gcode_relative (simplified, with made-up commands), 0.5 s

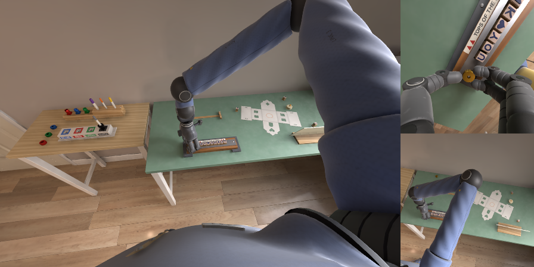R 586 -14 830, 0 0 -100, -91 -42 1, 19, tips 0 -22 158, 15 20 160, -15 18 160. Base. Camera 132 -14 1503, 62 -8 -78, -14 -99 0

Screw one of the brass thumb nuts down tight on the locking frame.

G91 G1 X0.6 Y-2.1 Z-0.2 A0.0 B0.1 C-32.2 S0.0
M100 (thumb) 0.0 9.9 -3.6
M100 (index) 0.0 -6.2 -2.7
M100 (middle) 0.0 -6.2 -2.7
